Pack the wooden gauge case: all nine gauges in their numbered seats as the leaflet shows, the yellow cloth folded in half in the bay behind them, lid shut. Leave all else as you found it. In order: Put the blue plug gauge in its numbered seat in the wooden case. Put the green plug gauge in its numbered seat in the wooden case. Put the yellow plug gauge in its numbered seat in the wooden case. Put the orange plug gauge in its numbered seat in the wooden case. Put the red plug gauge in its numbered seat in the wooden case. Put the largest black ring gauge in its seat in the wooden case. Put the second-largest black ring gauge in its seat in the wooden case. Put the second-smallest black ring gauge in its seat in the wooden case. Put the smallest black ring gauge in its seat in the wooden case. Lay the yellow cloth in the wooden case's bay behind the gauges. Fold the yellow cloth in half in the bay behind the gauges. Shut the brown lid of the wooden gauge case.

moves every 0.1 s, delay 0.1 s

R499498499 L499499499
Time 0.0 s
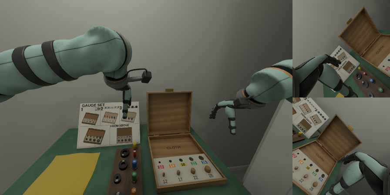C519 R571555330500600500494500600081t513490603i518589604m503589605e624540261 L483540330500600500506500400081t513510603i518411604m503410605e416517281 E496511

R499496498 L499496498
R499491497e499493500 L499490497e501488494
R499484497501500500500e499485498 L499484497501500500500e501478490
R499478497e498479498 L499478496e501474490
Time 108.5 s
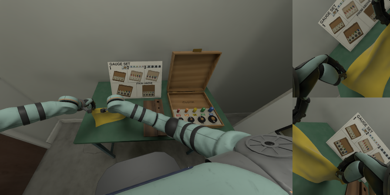C550 R462634340500600500497500600000t513536602i518548604m504546604e533609296 L414634339500600501502501400000t514463602i517452605m503459603e376556261 E486549

R526464514500495500500e516493515 L528463505500495500500
R536476520500489500500e538488529 L539474506499490500500
R542486524500488499500e548487528 L547484508499489500500
R545492526500489499500 L549491509500489500500
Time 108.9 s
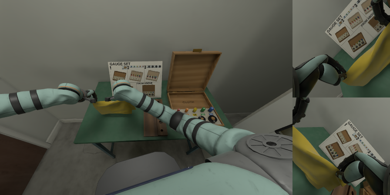C549 R472618347500600501489499599000t513536602i518548604m504546604e541605304 L425618341500600501511501401000t514463602i517452605m503459603e379549267 E486549

R544495526499489500500 L549494508500489500500
R543496524499489500500 L549496507500489500500e537500535
R543495524500489500500 L548496507500489500500
R543495524500490500500 L548495507500489500500
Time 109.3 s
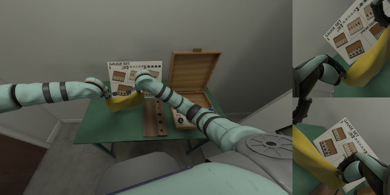C550 R488616356500600500474500597000t513536602i518548604m504546604e560601308 L443616344500600500525500403000t513463602i517452605m503459603e392549282 E486549

R543495524500490500500 L548495507500489500500
R541496523500490500500 L545495507500490500500
R531496518500492500500 L535496505501493500500
R520497512500495500500 L523497503501495500500
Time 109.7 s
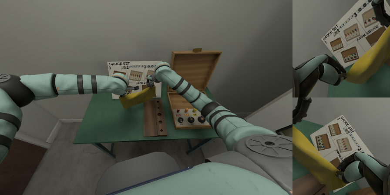C550 R509614369500600500457500590000t513536602i518548604m504546604e577596309 L467614348500600499543499410000t513463602i517452605m503459603e413548294 E486549

R509498505 L510497501
hold
hold
R499498498 L498499498500500500500
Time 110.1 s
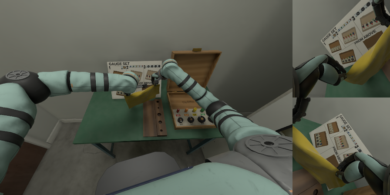C550 R515614372500600500453500588000t513536602i518548604m504546604e580595308 L473613349500600500547500412000t513463602i517452605m503459603e419548296 E486549

hold
hold
R499498498
hold
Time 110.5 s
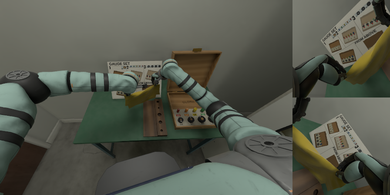C550 R515614372500600500453500588000t513536602i518548604m504546604e581595308 L473614349500600500547500412000t513463602i517452605m503459603e420548296 E486549

hold
R499498498500499500500
hold
hold
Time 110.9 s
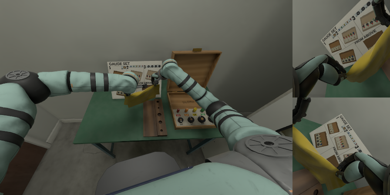C550 R515614372500600500453500588000t513536602i518548604m504546604e580595308 L473614349500600500547500412000t513463602i517452605m503459603e419548296 E486549

hold
hold
B501499498
B502494490
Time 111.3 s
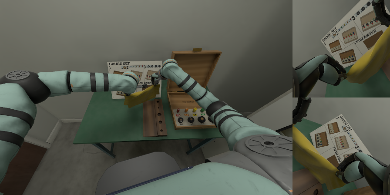C550 R515614372500600500452500588000t513536602i518548604m504546604e580595308 L473614349500600500547500412000t513463602i517452605m503459603e419548296 E486549

B504486475
B506477460
B507468448
B508462439
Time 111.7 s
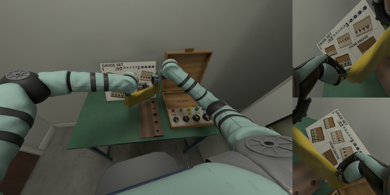C549 R516613372501600500452500588000t513536602i518548604m504546604e583595309 L474614350501600500547500412000t513463602i517452605m503459603e422549297 E486549

B509460433
R501498498 B510459431
B509460434
B508464440
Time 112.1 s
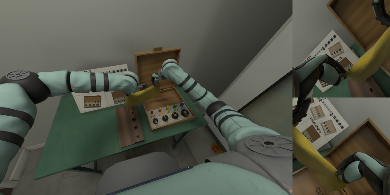C550 R514614372500600500452500588000t513536602i518548604m504546604e580595307 L473614349500600500547500412000t513463602i517452605m503459603e419548295 E486549

Rm500495498 B507470450
B505478463
B503487477
hold
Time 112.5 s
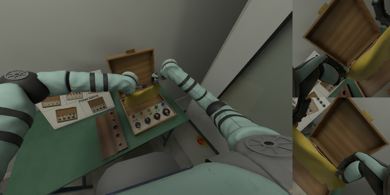C550 R514614371499600500452500588000t514536602i518548604m504546605e578595307 L472614349500600500547500412000t513463602i517452605m503459603e417548295 E486549

hold
hold
hold
hold
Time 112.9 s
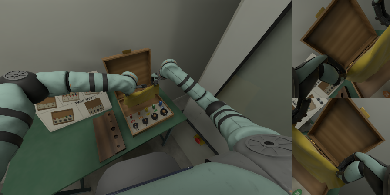C550 R514614372500600500452500588000t514536602i518548604m504545605e580595308 L472614349500600500547500412000t513463602i517452605m503459603e419548296 E486549

hold
hold
hold
hold
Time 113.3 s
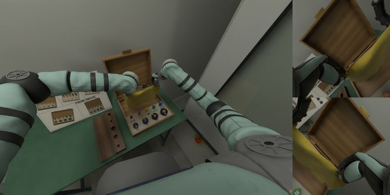C550 R514614372500600500452500588000t514536602i518548604m504545605e580595308 L473614349500600500547500412000t513463602i517452605m503459603e419548296 E486549

hold
hold
hold
hold
